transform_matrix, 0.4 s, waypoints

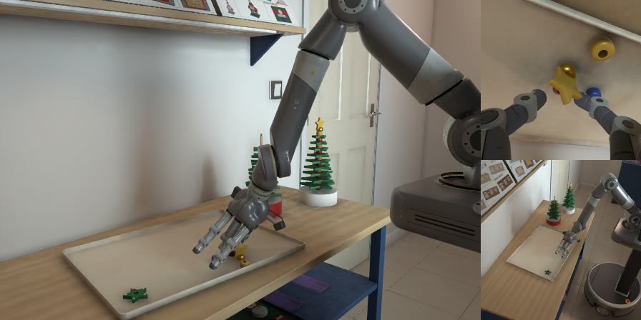R 527 309 41, 44 14 -88, -31 95 0, 38, tips 0 -32 176, 30 124 157, 0 29 178, -30 122 159. Base. Camera -318 916 482, 78 -59 -20, -60 -80 -1
matrix: -0.842 -0.307 0.444 0.527 -0.272 0.952 0.141 0.309 -0.466 -0.002 -0.885 0.041; gripper: 0.038; thumb: 0.000 -0.032 0.176; index: 0.030 0.124 0.157; middle: 0.000 0.029 0.178; ring: -0.030 0.122 0.159
base: 0.000 0.000 0.000

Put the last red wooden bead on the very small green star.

matrix: -0.851 -0.272 0.448 0.527 -0.242 0.962 0.125 0.308 -0.465 -0.002 -0.885 0.028; gripper: 0.021; thumb: 0.000 -0.024 0.176; index: 0.030 0.124 0.158; middle: 0.000 0.019 0.178; ring: -0.030 0.125 0.157
